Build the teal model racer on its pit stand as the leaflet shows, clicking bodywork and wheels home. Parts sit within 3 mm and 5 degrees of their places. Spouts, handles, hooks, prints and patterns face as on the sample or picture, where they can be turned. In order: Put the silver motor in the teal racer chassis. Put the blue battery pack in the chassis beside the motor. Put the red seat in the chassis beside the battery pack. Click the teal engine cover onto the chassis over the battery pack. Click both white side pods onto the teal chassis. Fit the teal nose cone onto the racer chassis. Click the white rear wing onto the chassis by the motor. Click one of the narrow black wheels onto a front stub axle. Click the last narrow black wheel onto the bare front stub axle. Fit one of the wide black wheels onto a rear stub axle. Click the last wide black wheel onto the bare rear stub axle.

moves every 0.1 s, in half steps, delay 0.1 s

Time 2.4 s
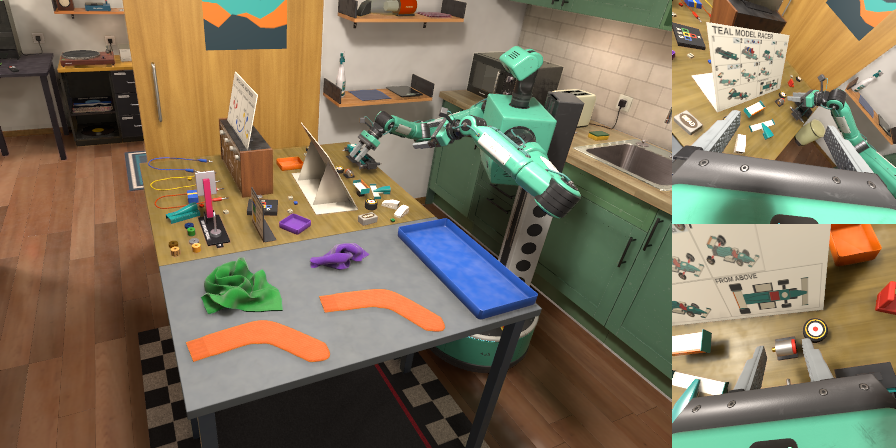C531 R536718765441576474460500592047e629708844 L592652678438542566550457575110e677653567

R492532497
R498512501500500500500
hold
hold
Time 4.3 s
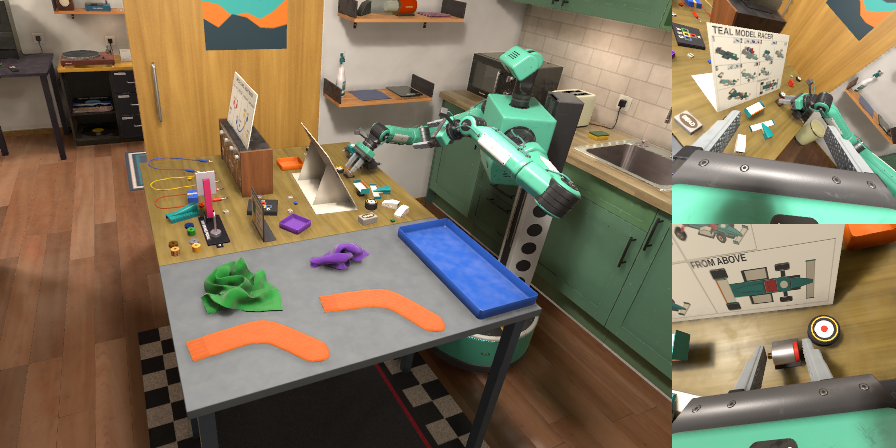C531 R532730763441577474460500592047e629713840 L592652678438542566550457575110e677653567

hold
hold
R503498501500500500496
hold
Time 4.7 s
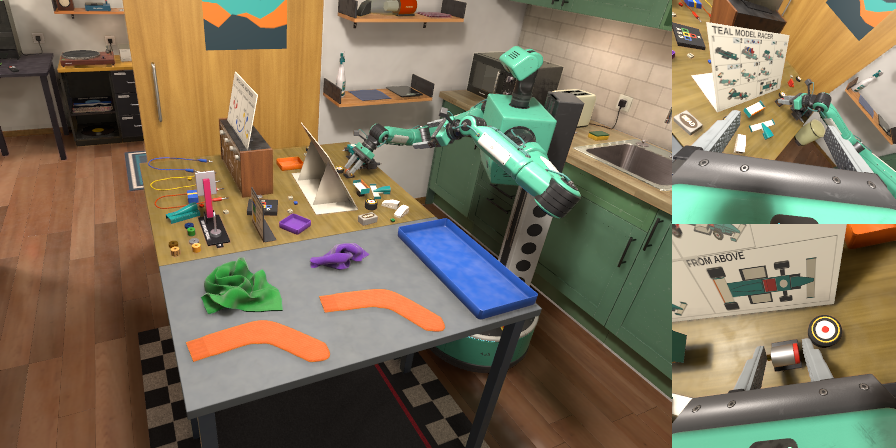C531 R532730763441577474460500592047e629713839 L592652678438542566550457575110e677653567

R501498502500500500491
R501498502
R503498501500500500497
hold
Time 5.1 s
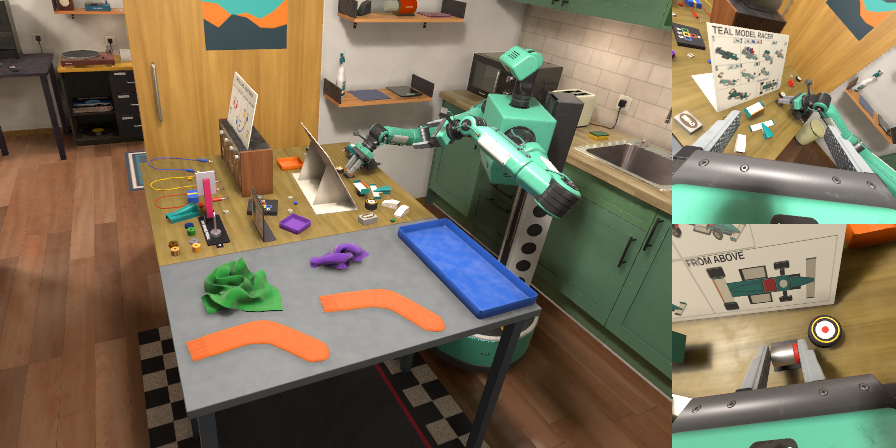C531 R532730763441577475460500592036e629713839 L592652678438542566550457575110e677653567

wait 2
R501478502
R503458503
R510438508
R523430520
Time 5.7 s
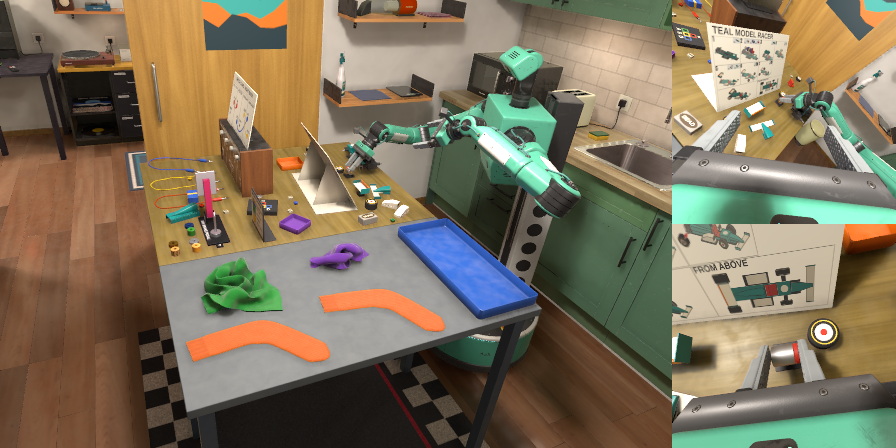C531 R532725763441577475460500592036e628710840 L592652677438542566550457575110e677653567

R541432541
R557444557
R568454566
R567460564
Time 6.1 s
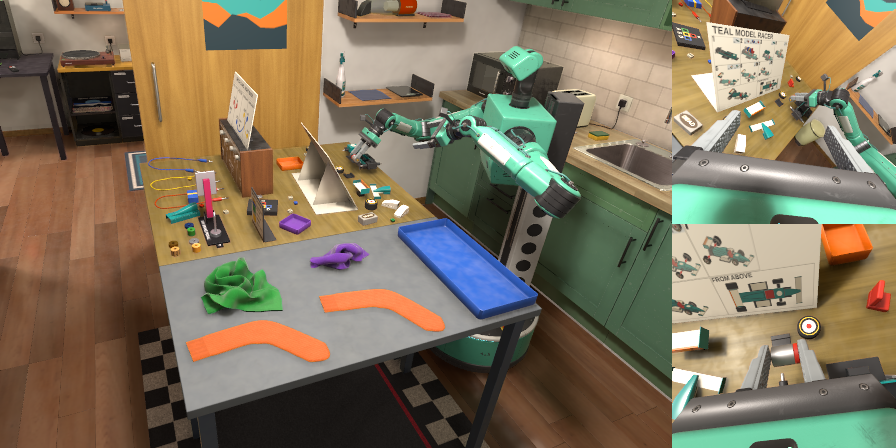C531 R540713770441577475460500592036e631706848 L592652677438542566550457575110e677653567

R556476556
R543496542
R527518525
R514528511
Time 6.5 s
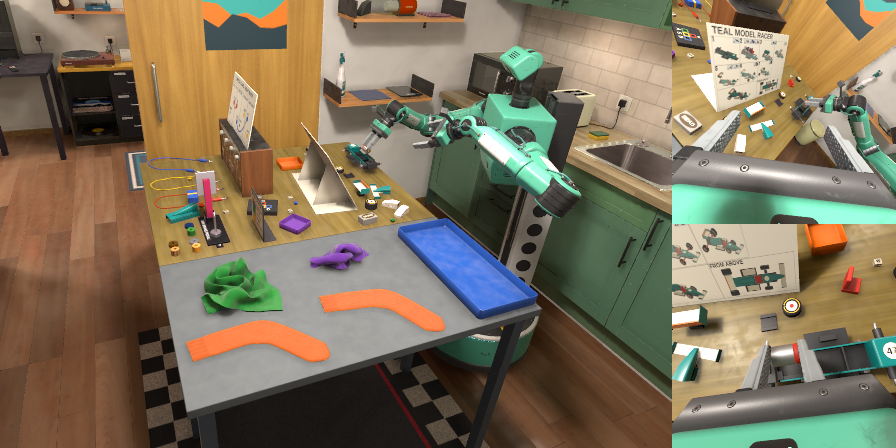C531 R552708782441577475460500592036e641704859 L593652678438542566550457575110e677653567

R507522506499502498500
hold
hold
hold
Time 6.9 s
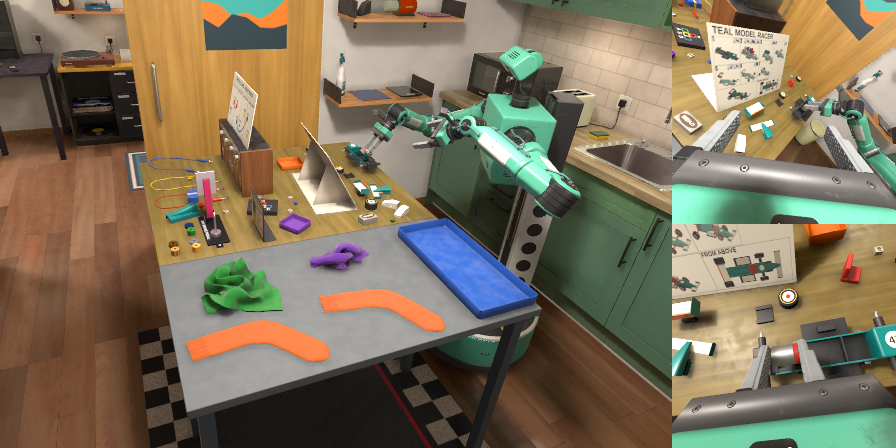C531 R553712783441577475461500592036e644705861 L592652678438542566550457575110e676653567

R502510499501498502500
R501520497
R502524499
R503522501
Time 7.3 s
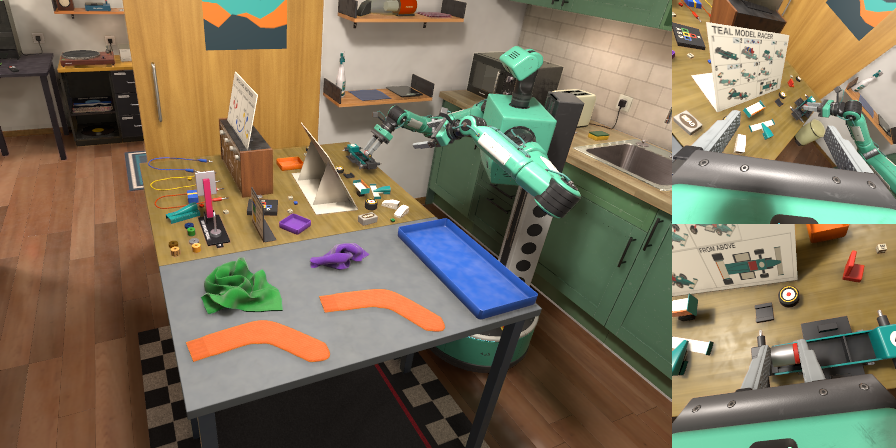C531 R553716783441577475460500592036e645707861 L592652678438542566550457575110e676653567

R503518501
R503514501
R503512501
R501512502
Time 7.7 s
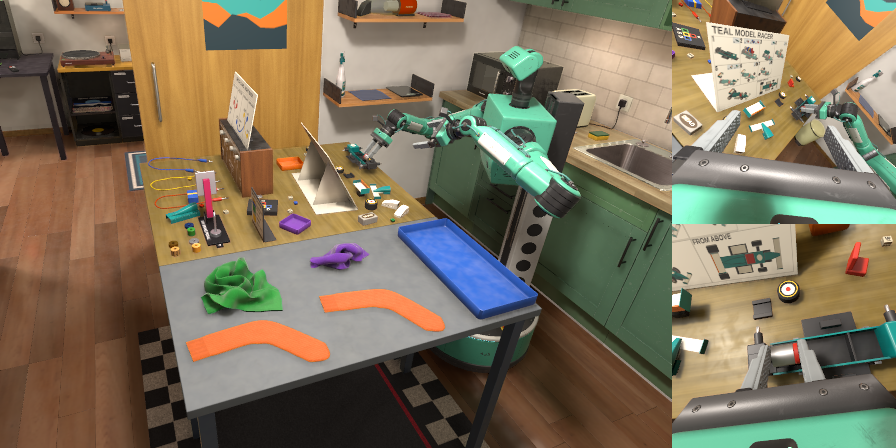C531 R553720783441577475460500592036e647708861 L592652678438542566550457575110e676653567

R501508502
R502510504
R501512502
R503516501
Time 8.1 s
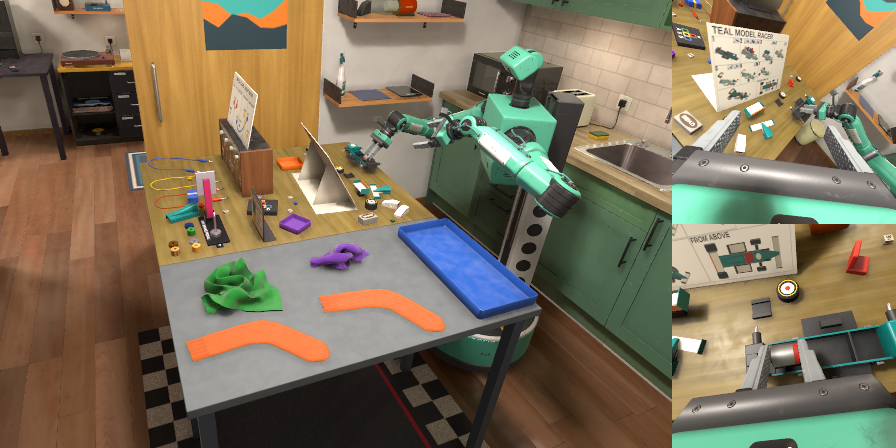C531 R553720783441576474460500592036e647709861 L593652678438542566550457575110e676653567

R503518501
R502518504
R499508503
hold
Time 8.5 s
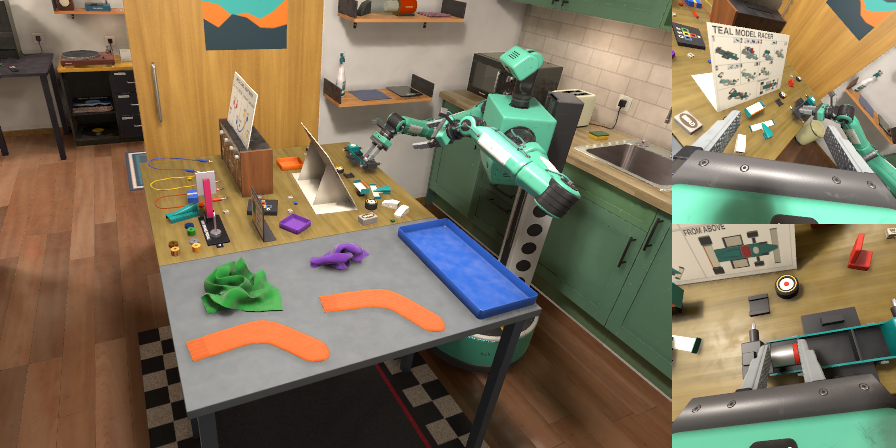C531 R553723783441577475460500592036e648710861 L592652678438542566550457575110e676654567

hold
hold
R503498501500500500503
hold
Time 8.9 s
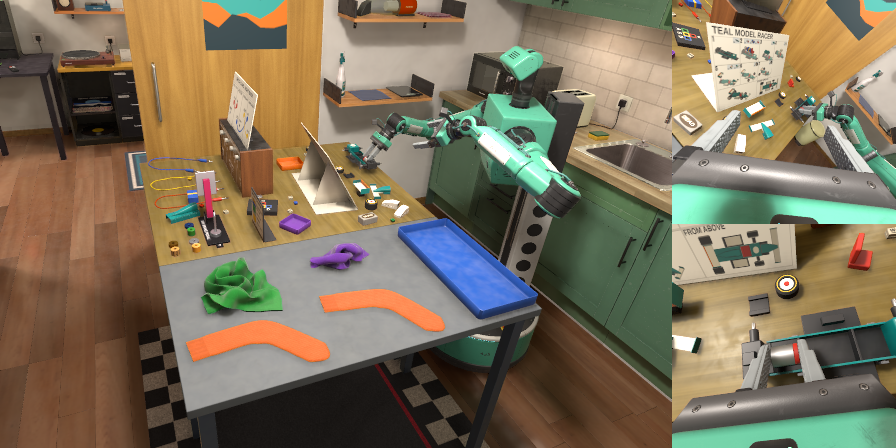C531 R553723783441577475460500592037e648710861 L592652678438542566550457575110e676653567

R503496501 L501500497
R508480503 L492504486498494501500
R512460508499500503500 L480510472496488500500
R518432510 L470516459491480500500
